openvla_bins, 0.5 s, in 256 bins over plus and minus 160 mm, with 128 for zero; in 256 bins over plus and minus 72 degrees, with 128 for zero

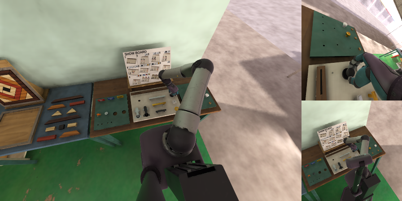R 208 -70 988, 0 49 87, 89 40 -23, 23, tips 7 27 123, 24 63 125, 6 66 125, -10 40 59, -21 40 54. Base. Head -12 60. Camera 1752, 0 -50 -87

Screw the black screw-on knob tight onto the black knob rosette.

128 129 128 128 133 139 18 132 130 127 128 127 128 128 127 128 128 130 126 128 128 127 128 128 128 128 128
